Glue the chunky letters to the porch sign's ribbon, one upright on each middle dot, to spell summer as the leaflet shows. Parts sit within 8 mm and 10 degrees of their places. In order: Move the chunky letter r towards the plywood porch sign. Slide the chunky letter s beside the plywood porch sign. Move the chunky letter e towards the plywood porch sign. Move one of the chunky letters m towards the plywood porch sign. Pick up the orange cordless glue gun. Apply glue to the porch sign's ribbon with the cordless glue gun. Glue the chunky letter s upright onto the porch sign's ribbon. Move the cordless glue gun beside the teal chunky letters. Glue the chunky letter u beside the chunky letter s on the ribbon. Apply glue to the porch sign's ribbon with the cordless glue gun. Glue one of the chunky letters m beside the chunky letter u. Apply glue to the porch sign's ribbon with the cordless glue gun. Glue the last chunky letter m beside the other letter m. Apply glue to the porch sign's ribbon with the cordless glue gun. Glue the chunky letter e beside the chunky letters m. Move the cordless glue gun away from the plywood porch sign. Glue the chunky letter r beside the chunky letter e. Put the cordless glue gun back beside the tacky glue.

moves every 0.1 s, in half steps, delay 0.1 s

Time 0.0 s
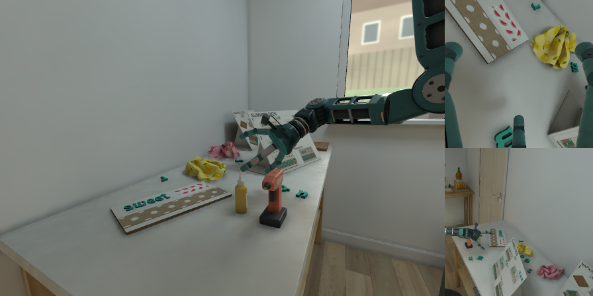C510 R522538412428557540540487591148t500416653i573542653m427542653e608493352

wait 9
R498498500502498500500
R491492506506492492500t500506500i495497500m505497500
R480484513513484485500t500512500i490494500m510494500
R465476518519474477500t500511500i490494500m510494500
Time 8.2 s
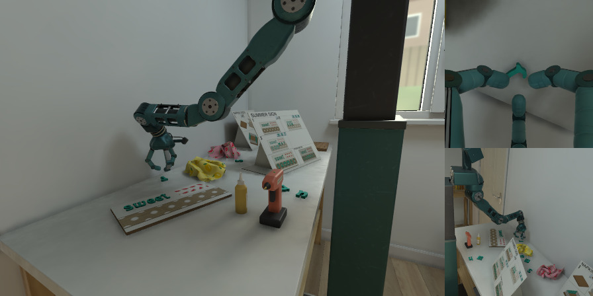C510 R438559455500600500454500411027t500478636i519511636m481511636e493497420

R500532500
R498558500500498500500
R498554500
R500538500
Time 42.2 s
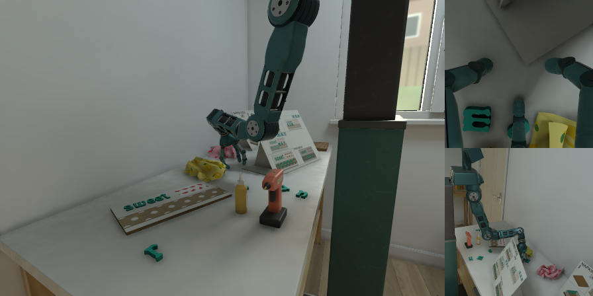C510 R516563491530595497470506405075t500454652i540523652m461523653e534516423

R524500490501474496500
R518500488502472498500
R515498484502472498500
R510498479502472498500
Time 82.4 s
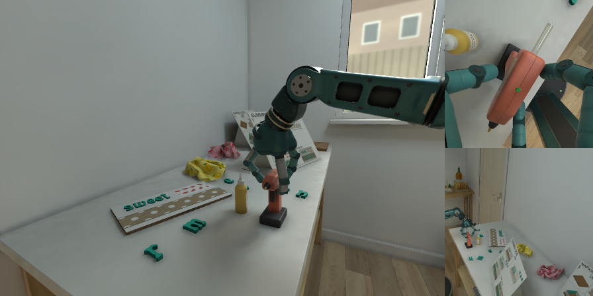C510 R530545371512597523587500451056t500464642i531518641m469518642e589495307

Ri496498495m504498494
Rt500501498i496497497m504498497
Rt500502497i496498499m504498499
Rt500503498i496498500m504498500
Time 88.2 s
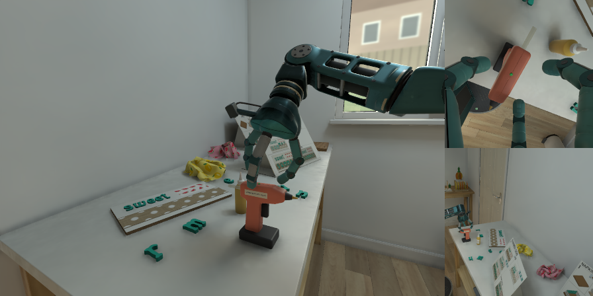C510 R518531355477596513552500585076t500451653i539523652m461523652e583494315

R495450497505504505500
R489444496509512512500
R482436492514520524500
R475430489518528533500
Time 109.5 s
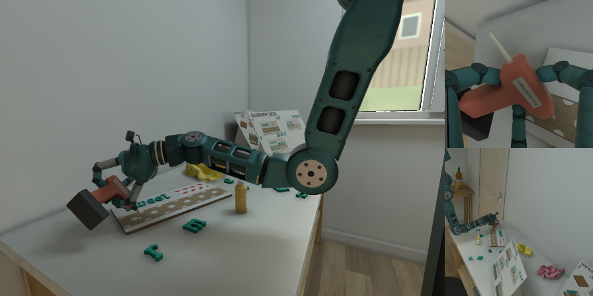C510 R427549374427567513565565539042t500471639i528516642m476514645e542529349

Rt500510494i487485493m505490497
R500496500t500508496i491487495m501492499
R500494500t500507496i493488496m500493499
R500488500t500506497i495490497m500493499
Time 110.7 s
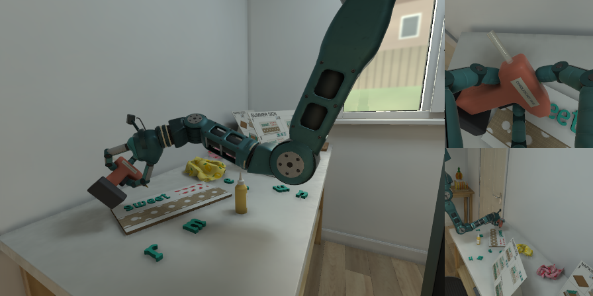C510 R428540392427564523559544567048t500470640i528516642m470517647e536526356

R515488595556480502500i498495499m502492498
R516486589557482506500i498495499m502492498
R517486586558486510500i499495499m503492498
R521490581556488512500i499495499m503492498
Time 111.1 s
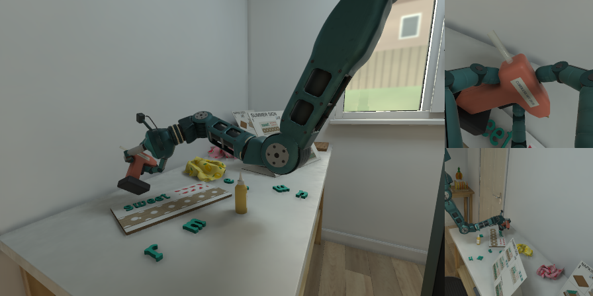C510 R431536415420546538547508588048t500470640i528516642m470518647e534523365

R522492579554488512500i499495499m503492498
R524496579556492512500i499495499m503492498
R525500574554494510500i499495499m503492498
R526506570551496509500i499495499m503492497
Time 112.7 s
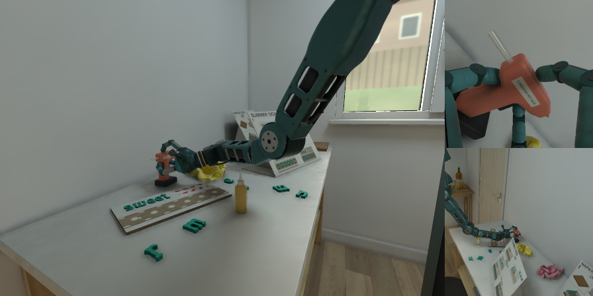C510 R441544444413501549542452577048t500470639i528516643m470518647e535519378

Ri499495499m503492499
Ri498495499m504494499
R502504500500500500500t500502499i499498499m501497499
Rt500500501i500500501m499500500
R504502499t500499502i501500502m499501502
R504502499i501501503m499501503
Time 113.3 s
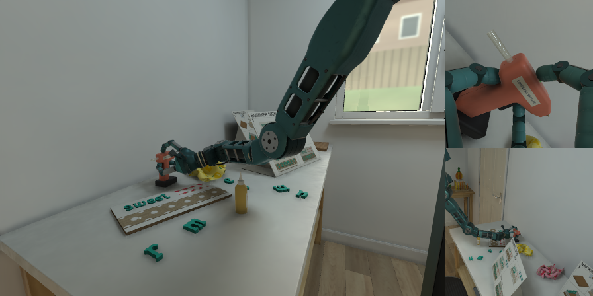C510 R441545444413501549542452577050t500469640i528516643m469518647e535519377

Rt500499503i502501504m499501504
R502500500t500499503i502501504m499501504
R505498497i501500502m499500502
R509498494m501500499
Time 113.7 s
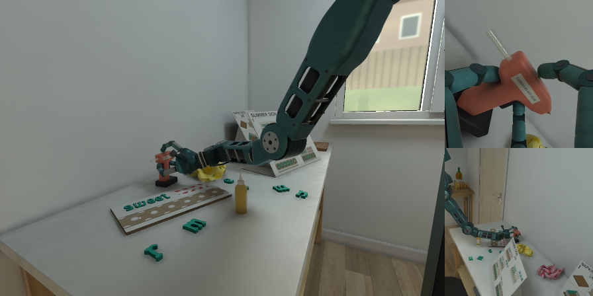C510 R442545444413501549542452577056t500467644i531518648m466519652e536520377

R516498490t500500501m502499497
R527498486t500499501m502499496
R542496476m502499497
R553490472t500497502m500500498
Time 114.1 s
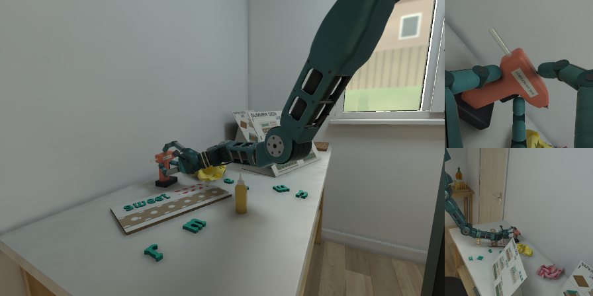C510 R446545442413501549542452577054t500466645i531518648m469518649e541523372

R544492476t500496503i502501500m498501500
R522496487t500495503i503502500m497502501
Ri504502500m497502501
Rt500497500m497502500
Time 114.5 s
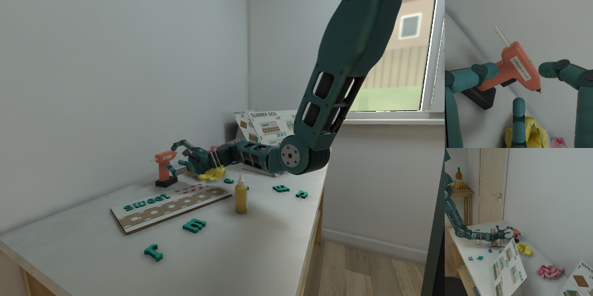C510 R453543438413501549542452577059t500462648i533519649m467519648e545526367

Rt500498500
hold
R500498500
hold
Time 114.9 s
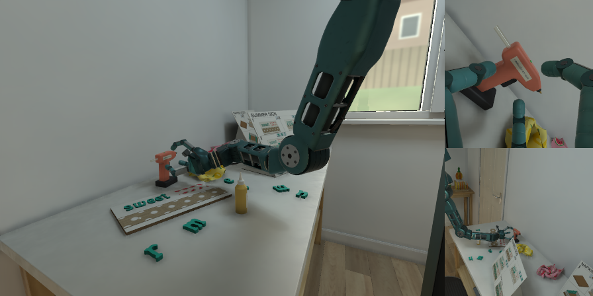C510 R453544438413501549542452577065t500459648i535520649m464521648e545526367

hold
R500500500i500500499m500500499
R508502498491502496500t500505494i495497492m505497492
R519504494482504492500t500510489i490494488m510494488
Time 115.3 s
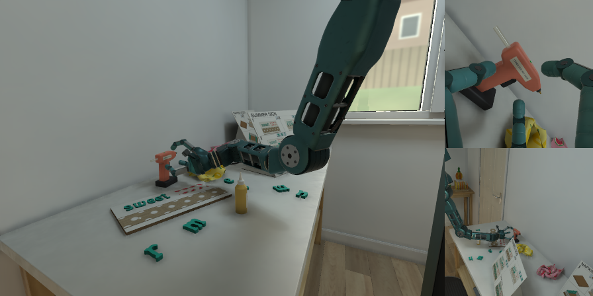C510 R453543438413501549542452577065t500459649i535520648m464521648e545526367

R535508490471508488500t500512489i490494490m510494490
R545510490462512486500i497499495m503498495
R555512490455518483500t500504498i498499499m502499499
R561512488451522482500t500501501i499499499
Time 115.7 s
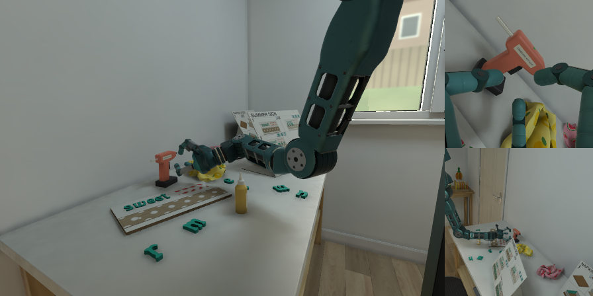C510 R461546436417521552544467584042t500472637i525515637m474515636e549528362

R567512487447526483500t500494506i495497498m505497498
R571512488445528484500t500493504i498499500m502499500
R577512487445532484500t500502497
R581512488447534485500
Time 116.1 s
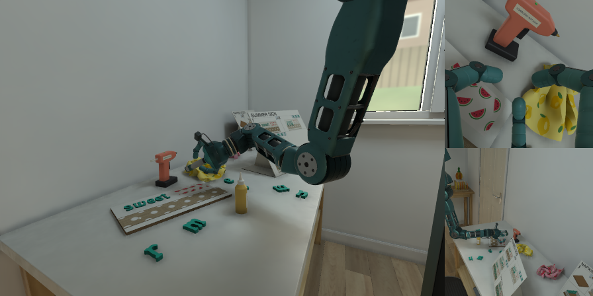C510 R474549434430547553555490583040t500468641i522513636m477513636e552529359

R583514487448538489500t500505496
R585516487448542489500
R581518488449542485500
R576520491448540479500
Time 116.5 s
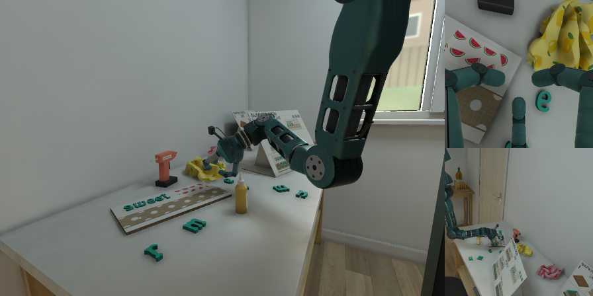C510 R494553430451575545578515561037t500473636i523513636m477513636e556530355

R567522495447538473500
R561526498446538469500
R555526500449536466500
R551524499455534465500
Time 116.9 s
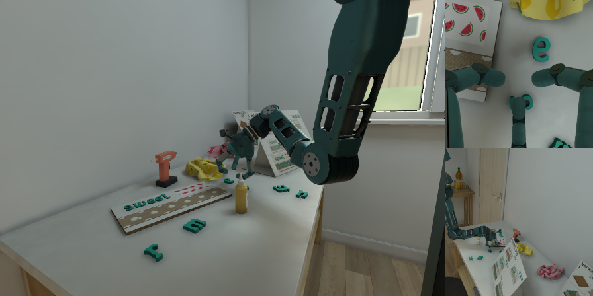C510 R509558428478595522594515530037t500473636i523513636m477513636e555528363

R540520497464526469500
R528516498474520475500
R514508499487512487500
hold
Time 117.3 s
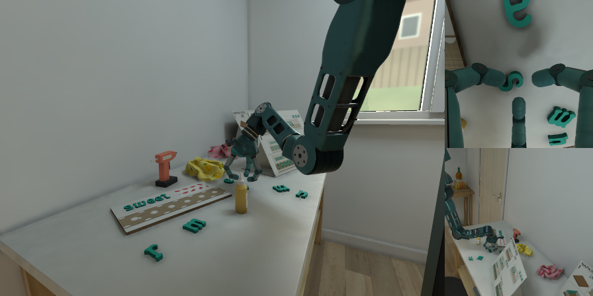C510 R517563427499600501599501511037t500473636i523513636m477513636e552526369

hold
hold
R499506494500502500500
R497514488500506500500
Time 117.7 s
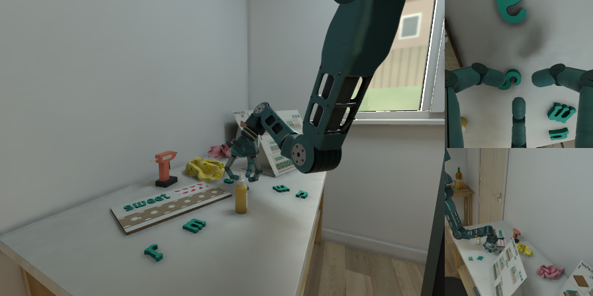C510 R518563427500600500600500510037t500473636i523513636m477513636e552526369

R497518486500508500500
R495518487500508500500
R496522491
R499526496500502500500
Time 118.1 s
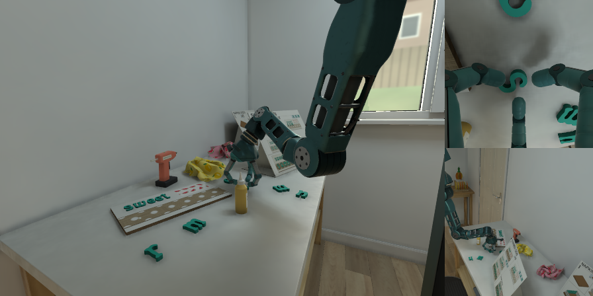C510 R517567424500600500600500504037t500473636i523513636m477513636e553528365

R500524500
R500518500
R500510500
hold
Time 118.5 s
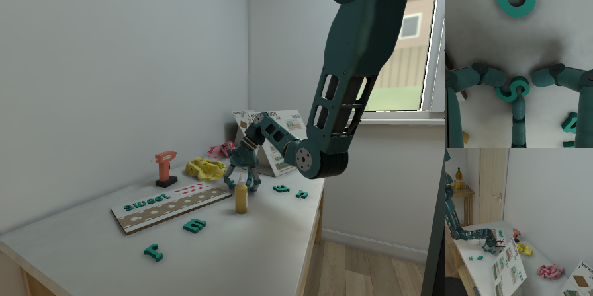C510 R517571424500600500600500504037t500473636i523513636m477513636e553528364

hold
Rt500504500i496498500m504498500
R500502500
Rt500504500i496498500m504498500
Rt500503500i496498500m504498500
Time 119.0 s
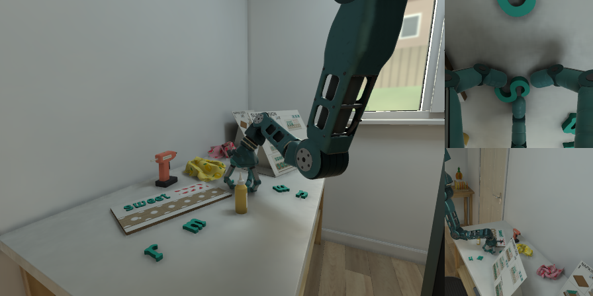C510 R517571424500600500600500504030t500476636i520511636m480512636e553528364

Rt500503500i496498500m504498500
Rt500503500i496498500m504498500
Rt500503500i496498500m504498500
Rt500499500i500500501m500500501
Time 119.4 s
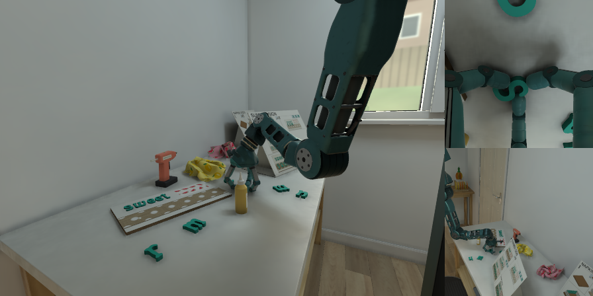C510 R517571424500600500600500504022t500480636i516509636m484509636e553528364

Rt500501499i498499498m502499498
Rt500503498i495497497m505497497
Ri495497497m505497497
Rt500504498i495497497
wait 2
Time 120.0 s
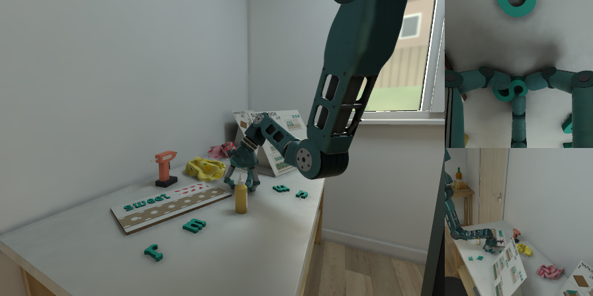C510 R517571424500600500600500504020t500480635i515509635m485509635e553528364

R500488500t500503499
R498474498502500502500
R487462495509494510500
R473458488515486519500
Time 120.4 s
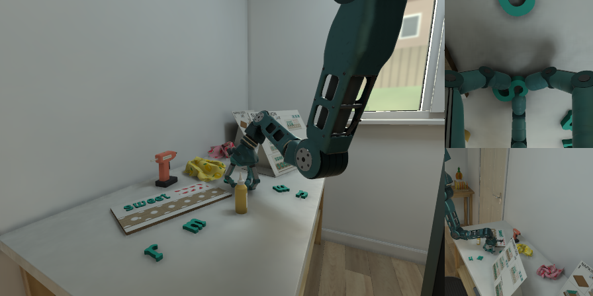C510 R516567424499600501600501504020t500480636i515509635m485509636e554528363

R456458479525476529500
R442464472533470536500
R431466466538466541500
R422468464542464540500
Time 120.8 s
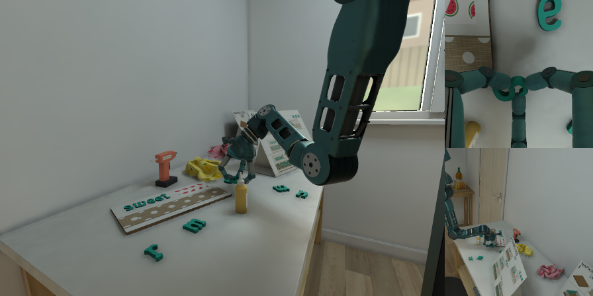C510 R506559420476595518595520524020t500480636i515509635m485509636e556530353

R415470460543462535500
R406474458543460527500
R399482453538458516500
R396490448534456507500
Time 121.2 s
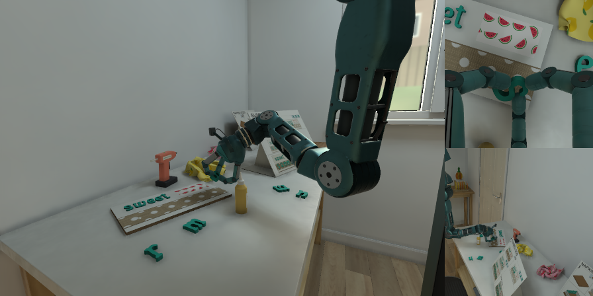C510 R486552412448578534578526557020t500480636i515509635m485509636e558531346

R395502442530454495500
R397514435523456485500
R401522434512456471500
R403524436503458458500
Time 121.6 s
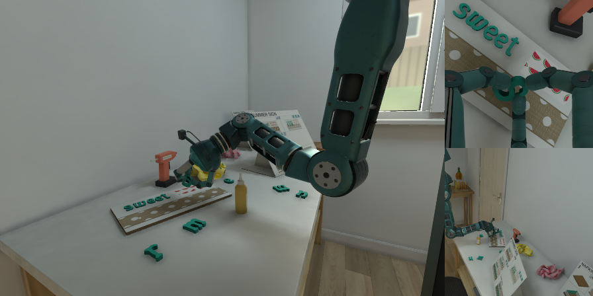C510 R467553401442574533559511580020t500480636i515509635m485509636e553531349

R410524438494462448500
R419522442490464445500
R431518448486468446500
R442514452485472450500
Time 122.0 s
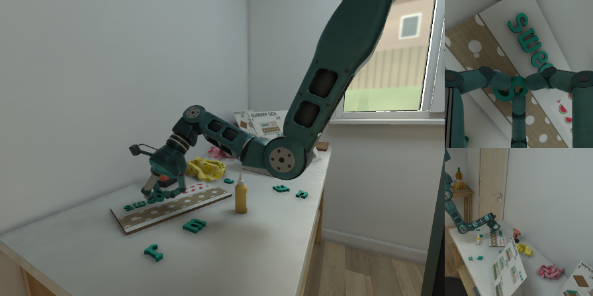C510 R447559386467593515532496595020t500480636i515509635m485509636e523520362

R453510455484476456500
R465508463486480464500
R475506473490486474500
R485504481492492483500
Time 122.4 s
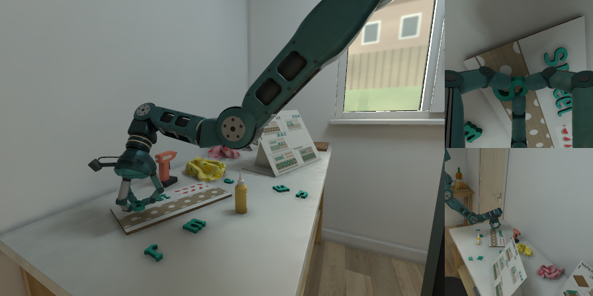C510 R438562377495600502515498599020t500480636i515509635m485509636e503504366

R494502491496496493500
hold
hold
R503514503
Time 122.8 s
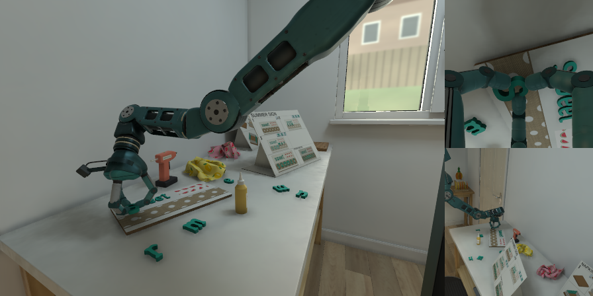C510 R437562375500600500513500599020t500480636i515509635m485509636e500500367

R503528505
R501530504
R500520502
R500514500
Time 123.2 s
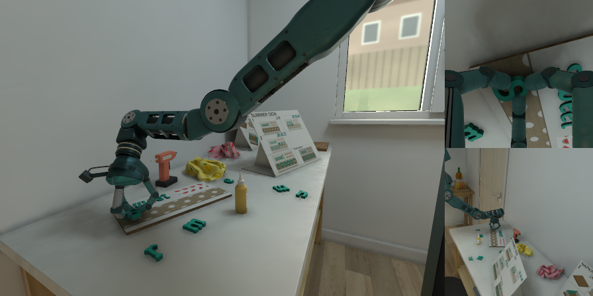C510 R437567376500600500513500599020t500480636i515509635m485509636e499500367

R502512500
R500506500
hold
hold
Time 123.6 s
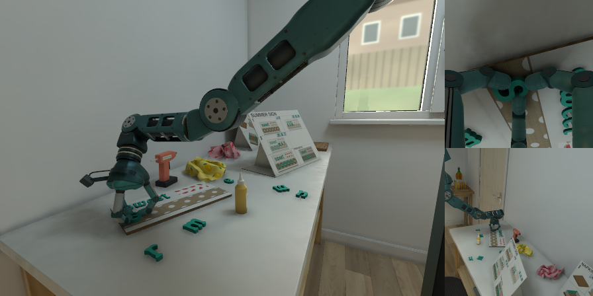C510 R437568376500600500513500599020t500480636i515509635m485509636e499500368

hold
Ri497497498m503498498
R500500500t500501500i499499500m501499500
R500498500t500499500i501500500m499500500
R500496500t500498500i501501500m499501500
R500490500t500498500i502501500m498501500
R500484500t500498500m498501500
R500480500t500495500i505503500m494503500
